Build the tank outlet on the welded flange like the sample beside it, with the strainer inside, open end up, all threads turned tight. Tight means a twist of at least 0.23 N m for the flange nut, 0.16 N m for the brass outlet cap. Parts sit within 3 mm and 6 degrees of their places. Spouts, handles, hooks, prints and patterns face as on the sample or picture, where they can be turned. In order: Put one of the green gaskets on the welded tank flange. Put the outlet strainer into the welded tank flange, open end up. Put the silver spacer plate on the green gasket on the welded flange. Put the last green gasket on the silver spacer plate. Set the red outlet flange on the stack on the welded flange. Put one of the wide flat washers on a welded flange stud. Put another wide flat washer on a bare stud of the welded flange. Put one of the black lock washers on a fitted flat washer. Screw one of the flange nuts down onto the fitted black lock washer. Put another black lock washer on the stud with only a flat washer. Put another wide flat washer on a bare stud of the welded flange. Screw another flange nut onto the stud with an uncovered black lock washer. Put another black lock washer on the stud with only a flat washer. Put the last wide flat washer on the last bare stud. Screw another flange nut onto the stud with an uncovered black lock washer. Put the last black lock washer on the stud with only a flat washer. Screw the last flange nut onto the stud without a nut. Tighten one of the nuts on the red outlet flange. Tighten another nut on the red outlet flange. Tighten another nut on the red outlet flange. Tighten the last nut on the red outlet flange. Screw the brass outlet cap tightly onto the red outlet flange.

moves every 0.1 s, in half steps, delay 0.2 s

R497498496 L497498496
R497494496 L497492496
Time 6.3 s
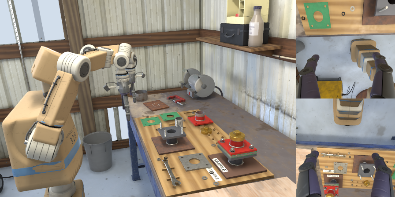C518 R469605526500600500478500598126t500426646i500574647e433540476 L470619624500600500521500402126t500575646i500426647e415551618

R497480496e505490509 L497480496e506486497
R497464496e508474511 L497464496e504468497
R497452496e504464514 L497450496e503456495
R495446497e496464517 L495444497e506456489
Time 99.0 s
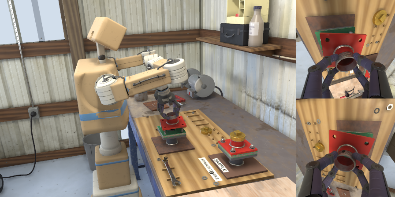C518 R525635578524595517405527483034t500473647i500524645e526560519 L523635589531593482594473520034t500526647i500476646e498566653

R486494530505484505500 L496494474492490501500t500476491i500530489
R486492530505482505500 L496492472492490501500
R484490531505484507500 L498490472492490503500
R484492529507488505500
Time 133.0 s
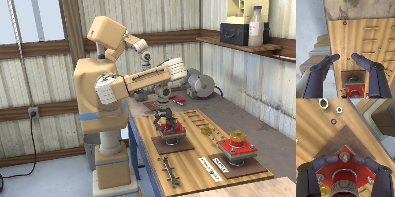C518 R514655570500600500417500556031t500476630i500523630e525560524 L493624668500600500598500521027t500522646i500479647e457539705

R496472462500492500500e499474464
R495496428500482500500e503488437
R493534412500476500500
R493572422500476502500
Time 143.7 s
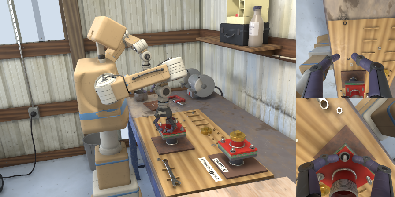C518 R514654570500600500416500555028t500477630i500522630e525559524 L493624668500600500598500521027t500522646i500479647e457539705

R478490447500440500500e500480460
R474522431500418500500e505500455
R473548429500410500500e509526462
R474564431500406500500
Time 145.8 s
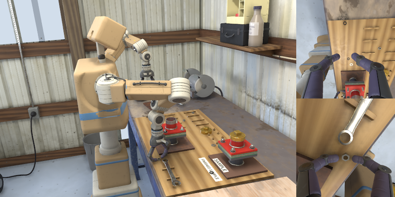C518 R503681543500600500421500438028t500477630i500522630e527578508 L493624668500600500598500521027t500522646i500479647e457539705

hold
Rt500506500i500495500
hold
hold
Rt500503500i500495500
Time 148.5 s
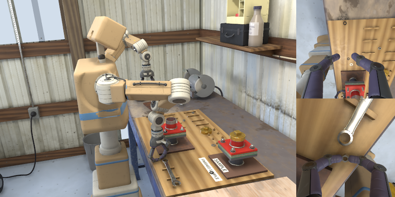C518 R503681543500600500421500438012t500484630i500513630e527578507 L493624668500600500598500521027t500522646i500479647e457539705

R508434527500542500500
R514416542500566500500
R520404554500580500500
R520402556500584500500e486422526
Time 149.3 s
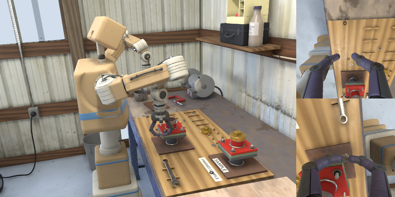C518 R510649559501600500402501518012t500484630i500513630e523551516 L493624668500600500598500521027t500522646i500479647e457539705

R514484538500538502500
R510498525502524500500
R503502510502512498500
hold
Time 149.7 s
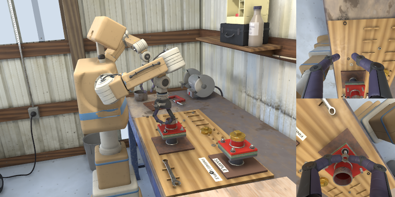C518 R513642569499600499415500552012t500484630i500513630e522549522 L493625668500600500598500521027t500522646i500479647e457539705

hold
R498508498
R500518498
R500526498
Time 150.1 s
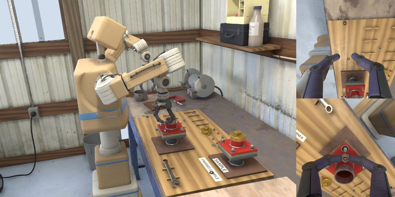C518 R514643570500600500416500555012t500484630i500513630e522550523 L493624668500600500598500521027t500522646i500479647e457539705

R497528496
R497526496500500500500
R497520496
R498516498
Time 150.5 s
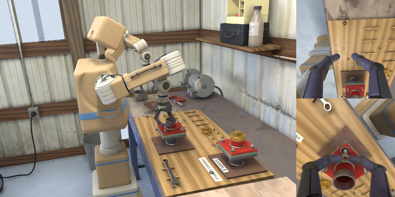C518 R514649570500600500416500555012t500484630i500513630e524555524 L493624668500600500598500521027t500522646i500479647e457539705

R497512496
R499510496
R500506498
R498502498
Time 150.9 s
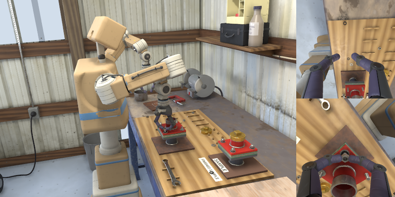C518 R514652570500600500416500555012t500484630i500513630e524557524 L493624668500600500598500521027t500522646i500479647e457539705

hold
hold
Rt500502499i500496499
Rt500500501i500499500
Rt500498500i500502500
Rt500497500i500503500
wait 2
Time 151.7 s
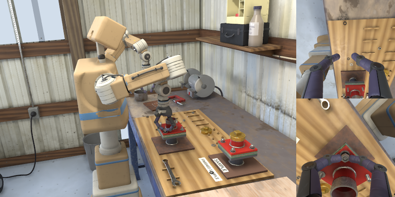C518 R514653570500600500416500555018t500482630i500516630e524557524 L493625668500600500598500521027t500522646i500479647e457539705

R495500493t500501500i500501500
R489500483t500501500i500501500
R493500479
R507500481
R518500495
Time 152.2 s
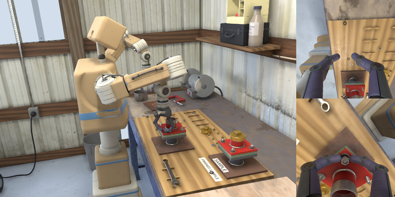C518 R513653568500600500416500555018t500482630i500517630e525558522 L493624668500600500598500521027t500522646i500479647e457539705

R525498521
R515498536
R491498536
R470498513i500496499
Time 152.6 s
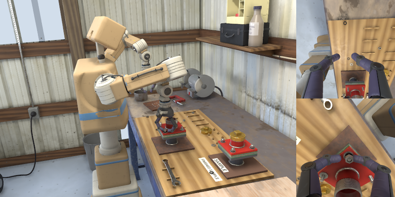C518 R517654571500600500416500555022t500482630i500521632e524558525 L493624668500600500598500521027t500522646i500479647e457539705

R463496479i500499500
R480498459e504492471
R504500459
R526498484t500504498
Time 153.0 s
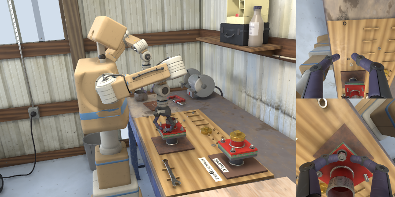C518 R512654569500600500416500555021t500479631i500517631e524558524 L493625668500600500598500521027t500522646i500479647e457539705

R533498517t500501500
R517498536
R491498534t500499500i500495498
R467498511
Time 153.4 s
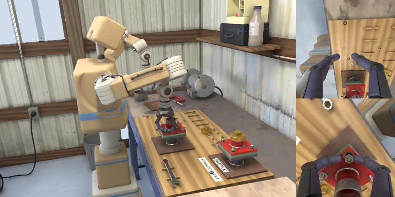C518 R517654571500600500416500555021t500483630i500520632e524558525 L493624668500600500598500521027t500522646i500479647e457539705

R462498477
R480498460
R504498461t500505498
R526498484t500504499
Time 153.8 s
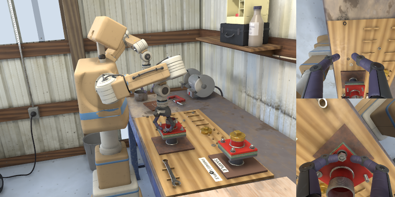C518 R512654569500600500416500555021t500479631i500517630e525558524 L493625668500600500598500521027t500522646i500479647e457539705

R533498517t500501500
R517498536
R491498534
R467498511
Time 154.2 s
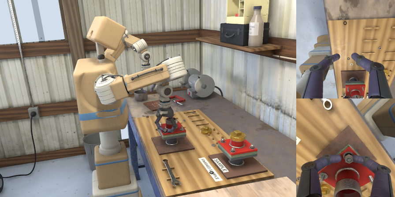C518 R517654571500600500416500555021t500482630i500520631e525558525 L493624668500600500598500521027t500522646i500479647e457539705

R463498479i500499500
R480498459
R502500457
R526498482t500504498
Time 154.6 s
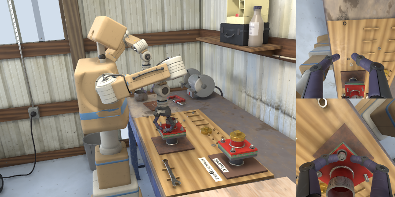C518 R512654569500600500416500555021t500479631i500517630e525559524 L493625668500600500598500521027t500522646i500479647e457539705

R533498517t500501500e498498512
R517498536e494496531
R493498537
R470498513i500496499
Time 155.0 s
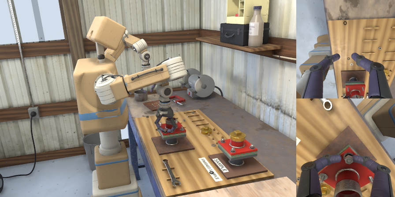C518 R517654571500600500416500555021t500482630i500520632e524558525 L493624668500600500598500521027t500522646i500479647e457539705

R462498477i500499500
R478498459
R502500459t500504498
R526498484
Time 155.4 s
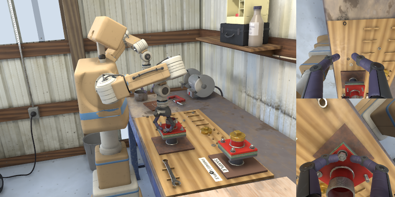C518 R512654569500600500416500555021t500480631i500517631e525558524 L493625668500600500598500521027t500522646i500479647e457539705

R533498519
R517498536
R493498535i500496499
R470498513i500496498
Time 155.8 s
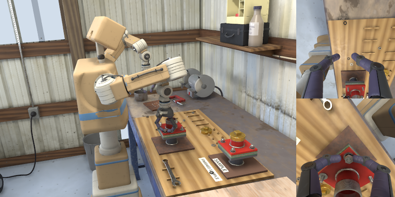C518 R517654571500600500416500555021t500482630i500520632e525559525 L493624668500600500598500521027t500522646i500479647e457539705

R463498479i500499499
R478498459
R502500457
R526498482
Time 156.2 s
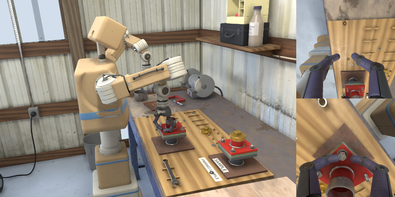C518 R512654569500600500416500555021t500479631i500517630e525559524 L493625668500600500598500521027t500522646i500479647e457539705

R533498517
R517498536
R493498535
R469498511i500496499e495496521
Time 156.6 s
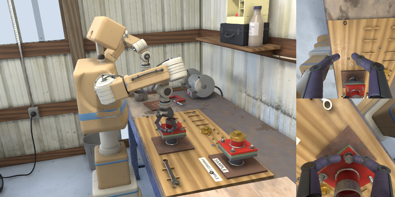C518 R517654571500600500416500555021t500482630i500520631e525559525 L493624668500600500598500521027t500522646i500479647e457539705

R462498477i500499500e499494494
R478498459
R502500459
R526498484
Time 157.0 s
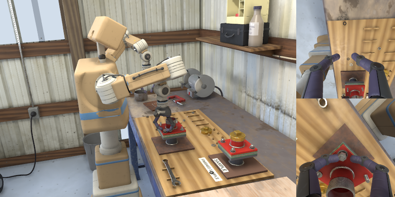C518 R512654569500600500416500555021t500480631i500517630e525559524 L493625668500600500598500521027t500522646i500479647e457539705

R533498517
R517498536
R493498535i500495498
R470498513
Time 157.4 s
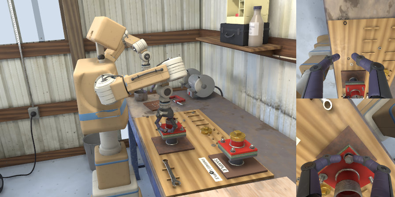C518 R517654571500600500416500555022t500482630i500521632e525559525 L493624668500600500598500521027t500522646i500479647e457539705

R461496480i500499500
R478498459
R502500457t500504499
R526498482t500504499
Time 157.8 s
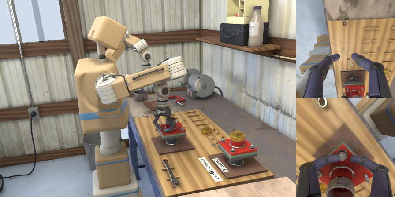C518 R512654569500600500416500555022t500479631i500518631e525559524 L493625668500600500598500521027t500522646i500479647e457539705

R535498517t500501500
R517498536
R493498537t500499500i500495498
R468500513
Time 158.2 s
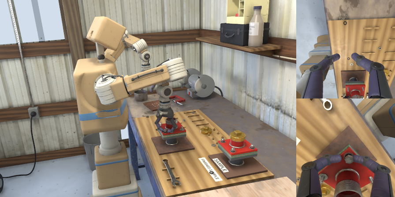C518 R517654571500600500416500555021t500483630i500521632e525560524 L493624668500600500598500521027t500522646i500479647e457539705

R462498477e501494492
R478498459
R504498459t500505498
R526498484
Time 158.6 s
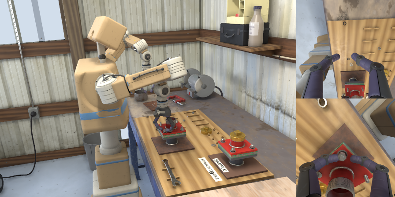C518 R512654569500600500416500555021t500479631i500517630e525559524 L493625668500600500598500521027t500522646i500479647e457539705

R535498517t500501500
R517498536
R493500537i500496500
R470500513
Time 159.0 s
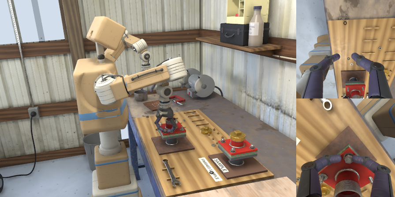C518 R517654571500600500416500555021t500482630i500520631e525559525 L493624668500600500598500521027t500522646i500479647e457539705

R462498477i500499500
R478496459
R502498457
R526498484t500504498
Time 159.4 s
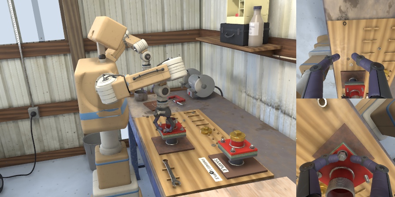C518 R512654569500600500416500555021t500479631i500517630e525559524 L493625668500600500598500521027t500522646i500479647e457539705

R535498517t500501500
R527498530
R517498520
Ri500495498
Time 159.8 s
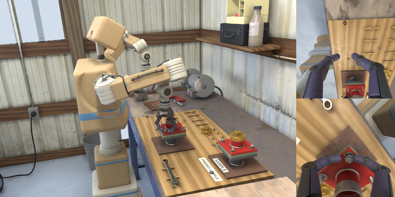C518 R517654571500600500416500555022t500483630i500521632e525560524 L493624668500600500598500521027t500522646i500479647e457539705

Ri500496498
L495496495500500500500
Ri500497499
R496498499
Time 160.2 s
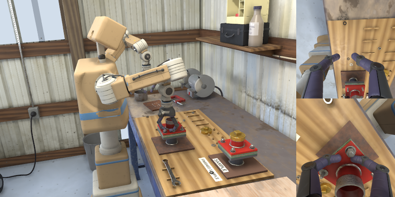C518 R518654571500600500416500555019t500482630i500518631e525560524 L493624668500600500598500521027t500522646i500479647e457539705

R481498507i500497499
R465498511
R461498494i500499500e497496508
R469498470i500501501
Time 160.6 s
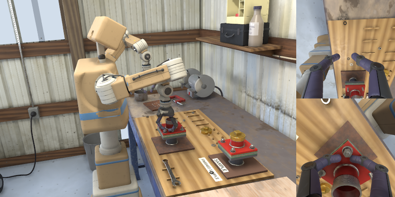C518 R515655573500600500416500555016t500482630i500516630e525560527 L493625668500600500598500521027t500522646i500479647e457539705

R492500459t500503498i500502500
R515500467t500505498
R530498500i500501500
R529498530t500501500
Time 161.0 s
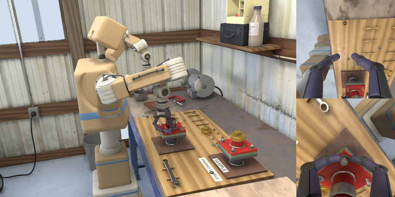C518 R514655567500600500416500555018t500482630i500517630e525559522 L493624668500600500598500521027t500522646i500479647e457539705

R508498539t500499500
R480500527t500499500
R463498495
R467496466
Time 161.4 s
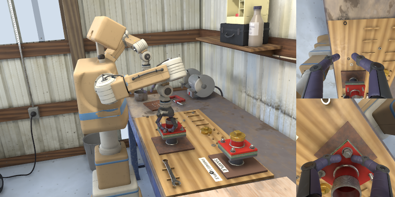C518 R515655573500600499416500555019t500482630i500518631e524560527 L493625668500600500598500521027t500522646i500479647e457539705

R489498455
R515500467t500505499
R533498501
R529498530t500501500
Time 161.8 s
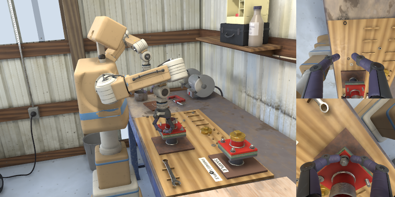C518 R514655567500600500416500555019t500481630i500517631e525560521 L493624667500600500598500521027t500522646i500479647e457539705

R508498539
R480500527t500499500
R463498495i500497499
R467496466i500499500e503494479
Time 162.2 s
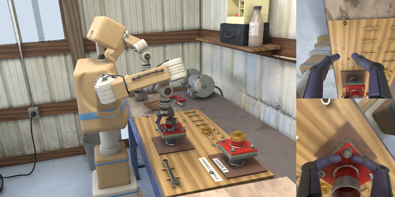C518 R515655573500600499416500555019t500482630i500518631e525561527 L493625668500600500598500521027t500522646i500479647e457539705

R487500455t500504498e504492469
R515498467t500506497i500501500e504496469
R532498499t500503499
R531498530t500501500
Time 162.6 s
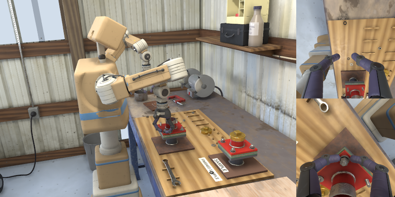C518 R513655567500600500416500555020t500482630i500518631e525559522 L493624667500600500598500521027t500522646i500479647e457539705

R506498538i500495498
R477498524t500499500i500493497
R463498493i500497499
R467498468i500499500
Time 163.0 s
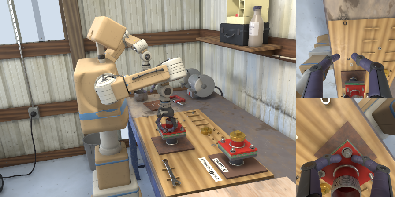C518 R515655573500600499416500555019t500482630i500518630e524560527 L493625668500600500598500521027t500522646i500479647e457539705

R480498460
R496498474t500505499
R512498496t500504499
R516500514t500501500
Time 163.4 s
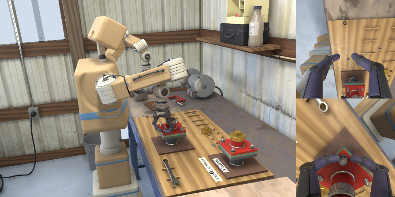C518 R512655568500600500416500555020t500481630i500517630e525560523 L493624667500600500598500521027t500522646i500479647e457539705

R510500513
hold
L497496496
hold
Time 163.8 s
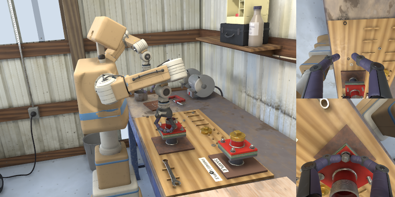C518 R514655570500600500416500555018t500482630i500517630e525560524 L493625668500600500598500521027t500522646i500479647e457539705

R497494496t500494500i500506500
R501478494
R510460484i500505500
R530452459500502500500
